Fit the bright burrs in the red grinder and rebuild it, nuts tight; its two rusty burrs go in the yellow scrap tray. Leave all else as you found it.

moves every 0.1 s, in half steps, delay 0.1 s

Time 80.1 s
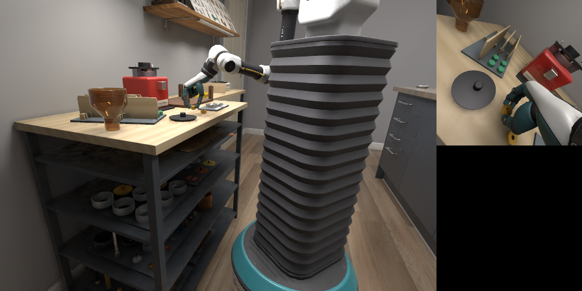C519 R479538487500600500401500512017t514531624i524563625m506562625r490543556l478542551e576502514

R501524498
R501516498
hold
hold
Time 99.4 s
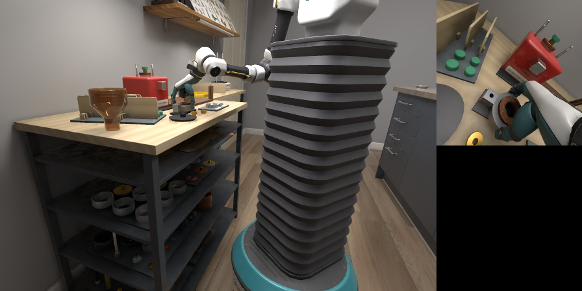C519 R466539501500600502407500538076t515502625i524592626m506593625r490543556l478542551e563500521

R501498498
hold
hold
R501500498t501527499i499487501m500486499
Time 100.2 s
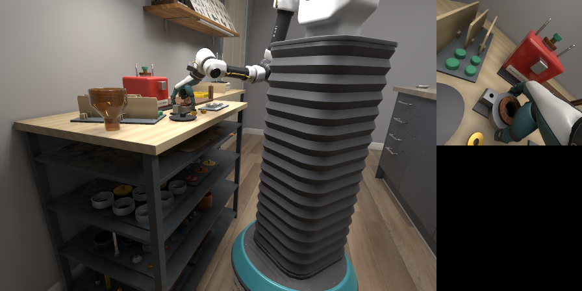C519 R466540501500600502407500538081t515499625i524595626m506595625r490543556l478542551e563500521

Rt500493500i500507500r500497503l501498505
Rt500496500i500503500m500504500r500498506l500499504
Ri500501500r500499504l501498504
Rr500500503l501499504
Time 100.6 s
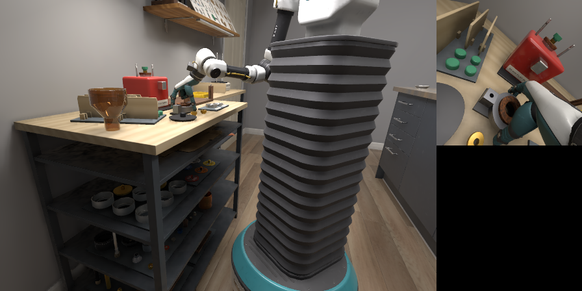C519 R466540501500600502407500538094t515492624i524601626m506602625r490540560l478540555e563500521

Rr500500502l501499504
R501496498r500500502l500501503
Rr500500502l500500502
R501488498r500500502l500500501
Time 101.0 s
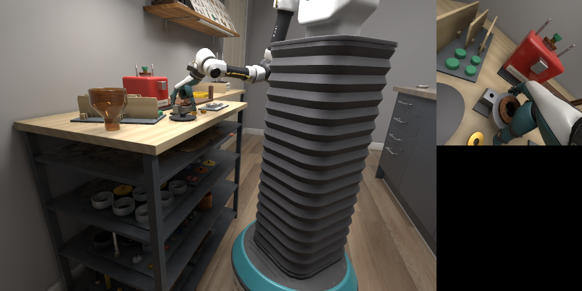C519 R466540501500600502407500538094t515493625i524601626m506602625r490540563l479539559e563500521

R501472498r500500502
R501460498r500500502
R501458498
R501468498
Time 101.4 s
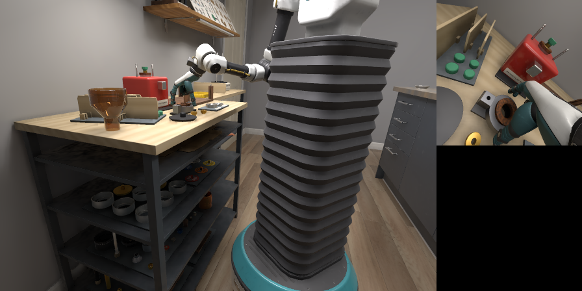C519 R466535501500600502407500538094t515493624i524601626m506602625r490540566l478539560e563500522

R501482498
R501492498
hold
hold
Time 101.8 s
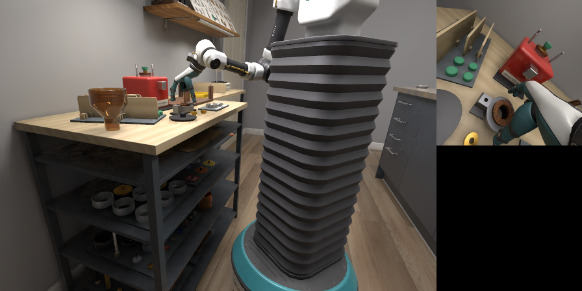C519 R466532501500600502407500538094t515493624i524601626m506602625r490540566l478539560e561500523

R501476498t500505500i500496500m500494500
R501450498500502500500t500511500i500489500m500488500
R496416499t500511500m500488500
R491396501500504500500t500510499i500491499m500488500
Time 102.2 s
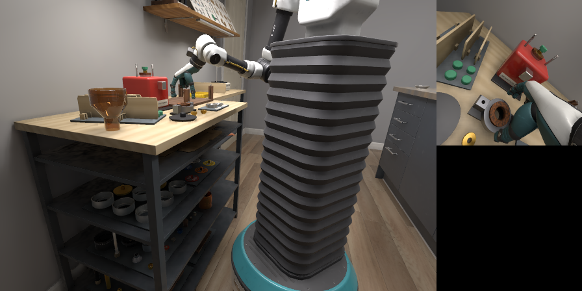C519 R466526501500600501408500538078t515500625i524593626m506593625r490540566l478539560e560499523

R473388509500512500500t499510499i500490499m500488500
R455394518500524500500t499511500i500489500m500488500
R435410525500532500500t500512500i500488500m500488500
R425430530500538500500t500511500i500488500m500488500
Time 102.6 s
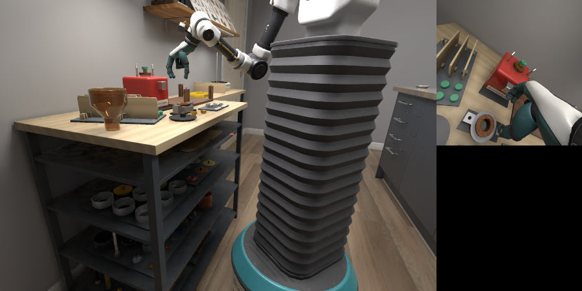C519 R460505504500600501412499548052t515513624i524581625m506579625r490540566l478539560e546495525

R419446534500540500500t500510500i500489500m500495500
R421456535502540501500t500507500i500495500m500495500
R422464533502540501500t500502500i500497500
R422466533500540500500t500499500m500499500
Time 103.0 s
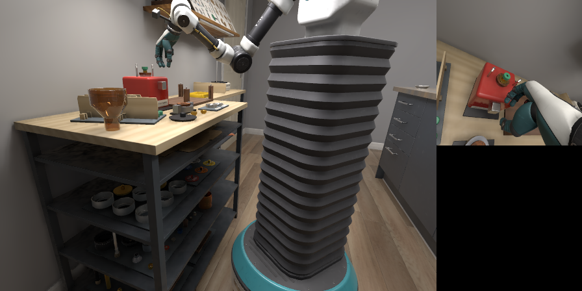C519 R443495511501600501429500570031t515524624i524570625m506570625r490540566l478539560e528488519

R424472534499540502500t501507499i499494499m500496499r500500499l501500499
R423478536501540503500t500502500i500499500m500499500r500501500l501500500
R426494532501540503500t501508498i499496499m500495498r500500499l500500499
R435508527501534503500t500498500i500502500m500501500r500500501l500500501
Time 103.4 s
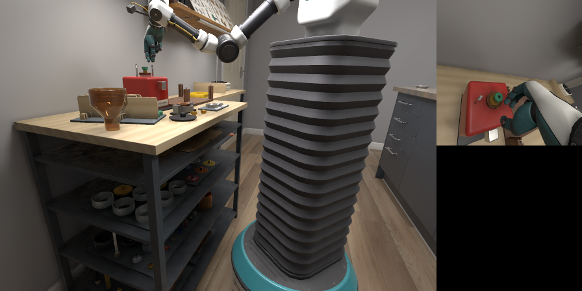C519 R427490518501600500451500587025t515527624i524566625m506567625r490540566l479539559e513478510

R457524518501522503500
R481532510502510501500
R499534502
R503526499
